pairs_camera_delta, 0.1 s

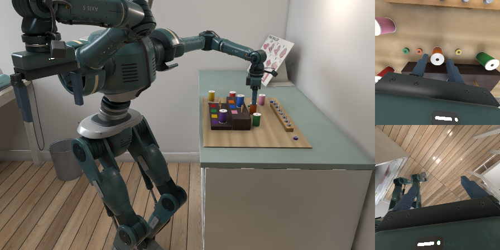R -283 -38 661, 0 92 40, -59 33 -74, 110. L 321 -118 1492, 0 92 40, -21 39 -90, 47. Base. Camera 568, 0 -92 -40

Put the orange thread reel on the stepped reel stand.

R: position x=+0 y=+0 z=+0 | L: position x=+0 y=+13 z=+6 rotation rx=-0.1 ry=-0.5 rz=-0.3 | base forward=+0 left=+0 turn_left=+0.0
